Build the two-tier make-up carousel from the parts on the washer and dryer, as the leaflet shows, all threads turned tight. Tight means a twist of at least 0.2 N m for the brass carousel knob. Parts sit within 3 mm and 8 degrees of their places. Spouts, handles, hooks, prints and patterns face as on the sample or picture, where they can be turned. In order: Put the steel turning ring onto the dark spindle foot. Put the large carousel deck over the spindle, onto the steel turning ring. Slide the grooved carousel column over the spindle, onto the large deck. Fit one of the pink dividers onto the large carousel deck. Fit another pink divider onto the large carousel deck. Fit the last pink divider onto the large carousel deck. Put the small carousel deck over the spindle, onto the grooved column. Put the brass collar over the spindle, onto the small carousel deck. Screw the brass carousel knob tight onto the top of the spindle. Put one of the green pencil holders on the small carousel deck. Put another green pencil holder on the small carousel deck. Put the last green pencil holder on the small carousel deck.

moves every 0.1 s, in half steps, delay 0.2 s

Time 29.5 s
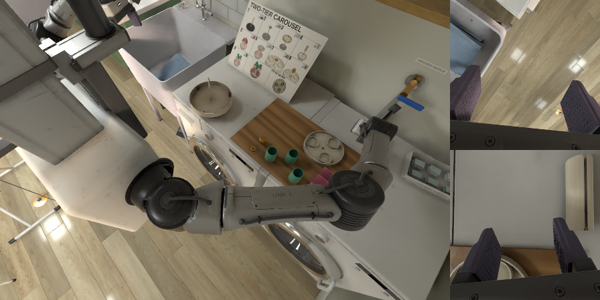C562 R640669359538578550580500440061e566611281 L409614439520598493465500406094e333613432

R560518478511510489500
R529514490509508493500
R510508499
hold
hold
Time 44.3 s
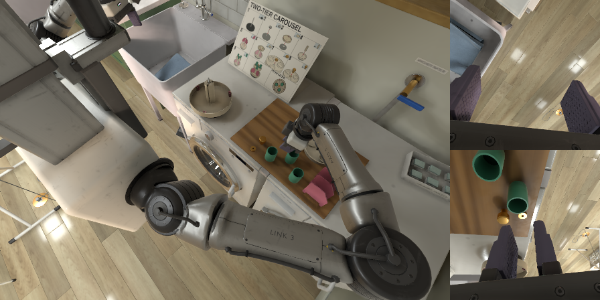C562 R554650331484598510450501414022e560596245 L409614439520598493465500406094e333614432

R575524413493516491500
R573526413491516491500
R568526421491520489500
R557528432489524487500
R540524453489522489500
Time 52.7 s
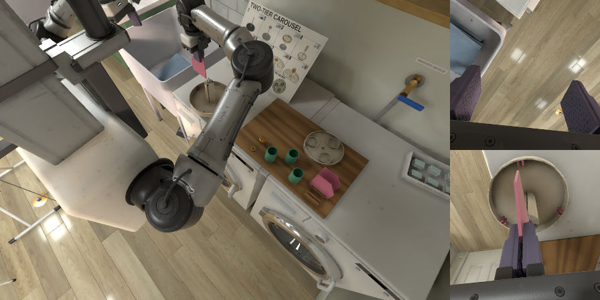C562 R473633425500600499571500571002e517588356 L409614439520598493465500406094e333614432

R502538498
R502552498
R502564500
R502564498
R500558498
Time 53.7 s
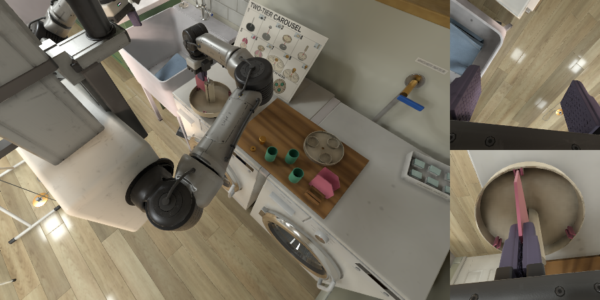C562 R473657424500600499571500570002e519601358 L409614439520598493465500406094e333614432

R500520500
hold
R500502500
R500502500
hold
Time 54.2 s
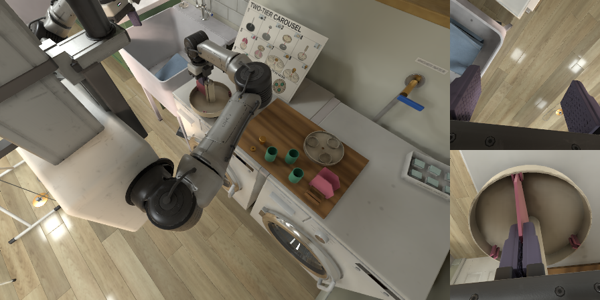C562 R473662424500600499571500570002e519603358 L409614439520598493465500406094e333614432

R500502500500500500514
hold
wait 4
R500498500
R500486500
R500470500
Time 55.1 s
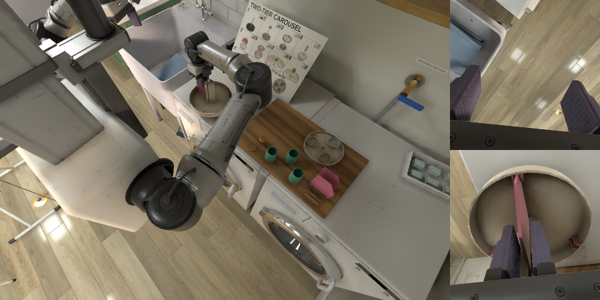C562 R473662424500600499571500570016e519603358 L409614439520598493465500406094e333614432

R500440500e500458494
R502416498
R515400487
R530404472
R552422450
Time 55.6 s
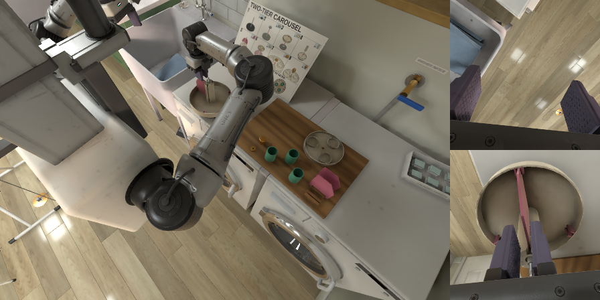C562 R474648424500600499571500570016e520593356 L409614439520598493465500406094e333613432

R567450431500500500506
R578480419
R582498416
R584512416
R584516416
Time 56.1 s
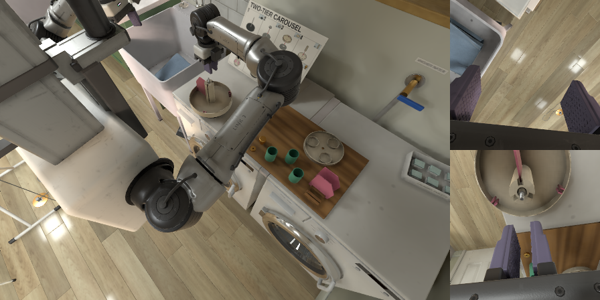C562 R489634408500600500571500571018e538586340 L409614439520598493465500406094e333613432

R582520416
R582522416e563510402
R582522416e555512402
R582520418500502500500e550512397
R582520418
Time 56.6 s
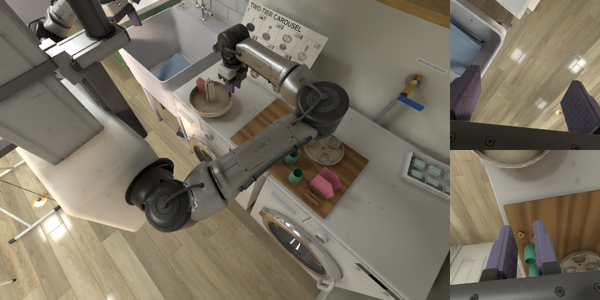C562 R510638387500600500571500570022e556589315 L409614439520598493465500406094e333613432

R582518418
R582518416
R580518418
R580520418
R582520418e508518392
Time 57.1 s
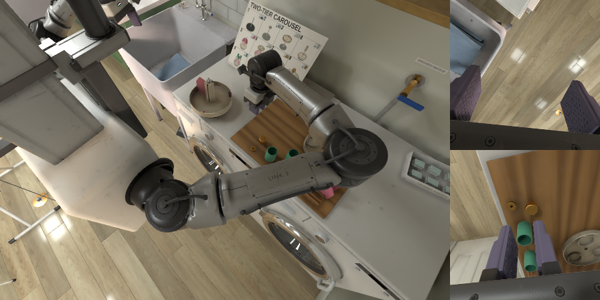C562 R531643365500600500571500570022e564594288 L409614439520598493465500406094e333613432

R582518416e500514394
R582518416
R582518418
R582518418498502500500
R582518418
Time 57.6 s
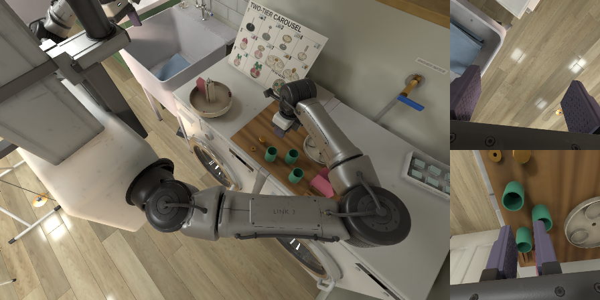C562 R552648344500600500571500570022e564600261 L409614439520598493465500406094e333614432

R582520418
R582522418
R578522419e475512432
R574524423
R567524433
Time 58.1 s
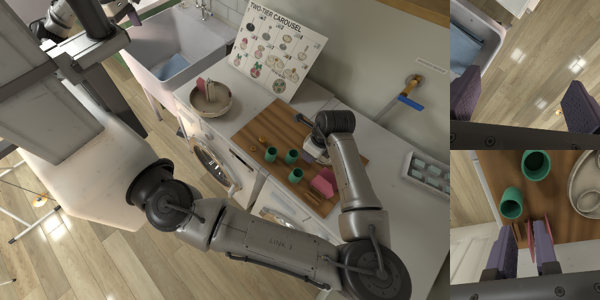C562 R573653323500600500572500569022e559606241 L409614439520598493465500406094e333614432

R548526453
R528522474
R511514489
R502504496
hold
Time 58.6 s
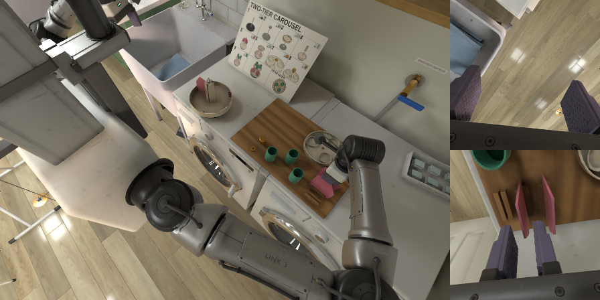C562 R585659310500600500572500569022e556608234 L409614439520598493465500406094e333614432

hold
hold
hold
R498508500
R496520498
R494534498502498500500
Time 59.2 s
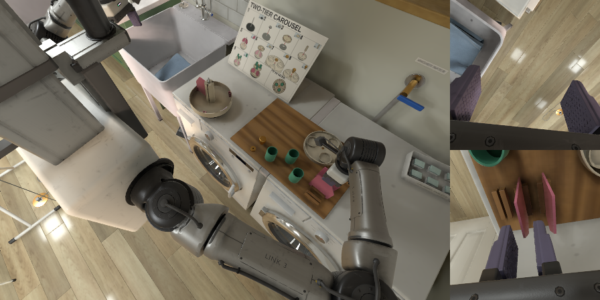C562 R585660310500600500572500569022e556608234 L409614439520598493465500406094e333614432

R496542498
R498536498
R500526500
R500512500
hold
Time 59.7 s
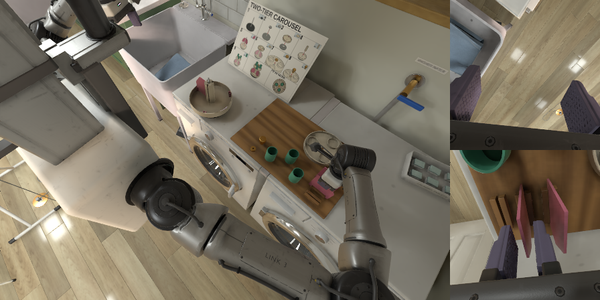C562 R584668309500600500571500570022e556609234 L409614439520598493465500406094e333614432

hold
R500500500500500500478
hold
hold
hold
hold
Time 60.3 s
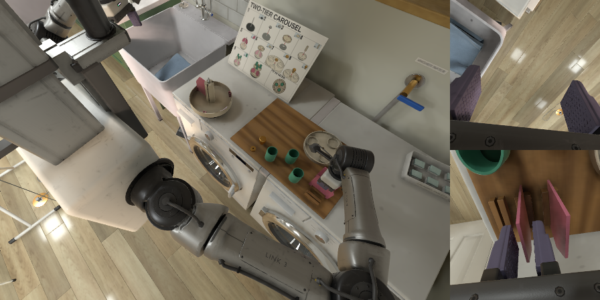C562 R584669309500600501571500570011e556609234 L409614439520598493465500406094e333614432

hold
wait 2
R500488500
R500472500
R498446504500508500500
R491424509500514500500
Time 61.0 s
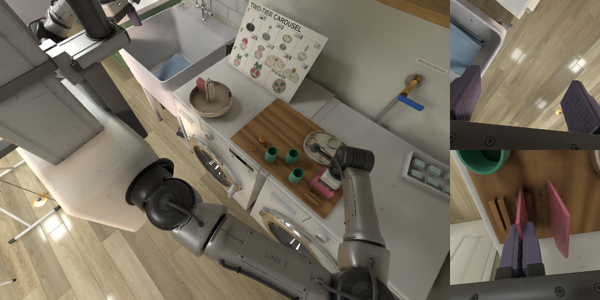C562 R584667309500600500571500570002e555609233 L409614439520598493465500406094e333614432

R476414522500522500500
R457414539498526500500
R440428554498526500500e515472535
R429444563500524500500
R425462569500522502500
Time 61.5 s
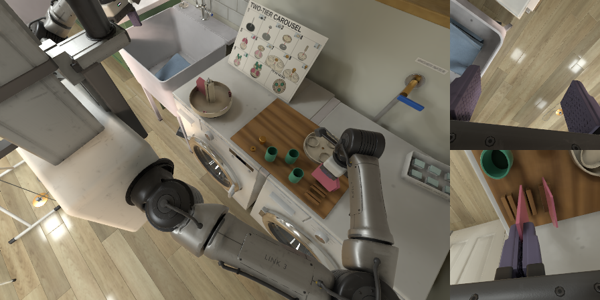C562 R578648315501600500582500557002e557605237 L409614439520598493465500406094e333614432

R420472572500520502500
R418480574500518500500
R416484574502518500500e518474578
R416488574502520500500e516472581
R418486574500520500500e512466589
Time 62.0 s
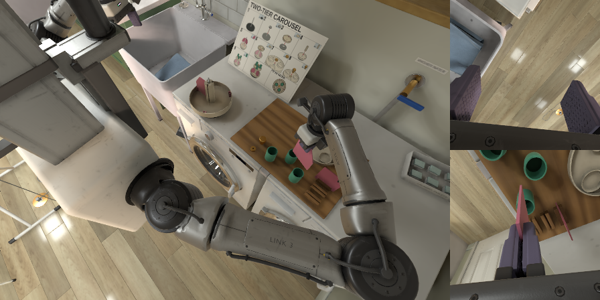C562 R558639333501600499591500542002e563599254 L409614439520598493465500406094e333613432

R418488574500520502500
R418486574500520502500
R416486574502520500500
R416486576502520500500
R416488574502520500500e484470603
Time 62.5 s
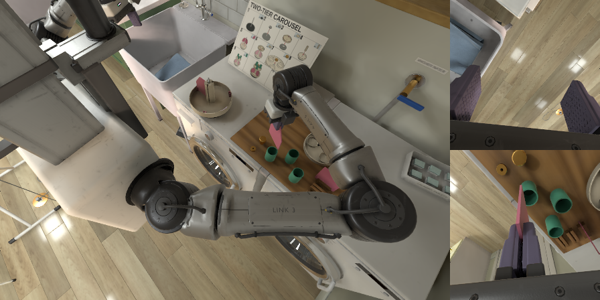C562 R537636352500600500597500525002e564591278 L409614439520598493465500406094e333614432

R418488574500520502500e478468603
R418486574500520500500
R418486574500520500500
R416486574500516500500
R416488574502514500500
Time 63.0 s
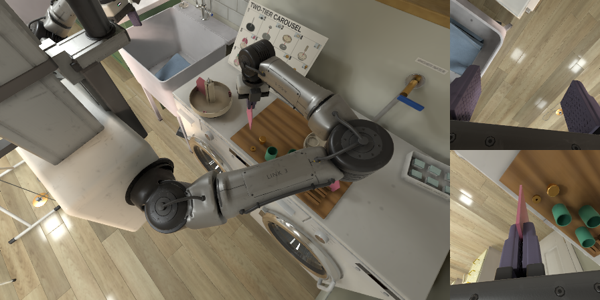C562 R516633371500600500600500507002e558584305 L409614439520598493465500406094e333613432

R416488574502514500500
R418488574502516500500e441480590
R418488574500520500500e433478587
R419490572500524500500e430482583
R425496567500522500500e434492573
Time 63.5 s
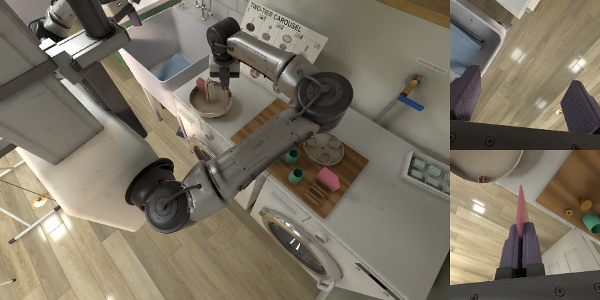C562 R495629390500600500600500493002e544579329 L409614439520598493465500406094e333613432

R435502559502520500500e441496560
R455508541502516500500
R474512522502512500500
R491508507
R498504502
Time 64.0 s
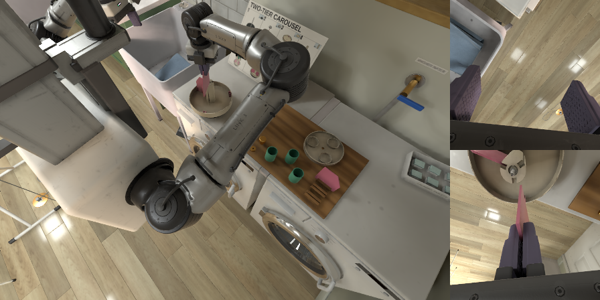C562 R479630405501600500597499475002e531578343 L409614439520598493465500406094e333613432

hold
hold
R502510500
R502518500
R500526500
R500526500
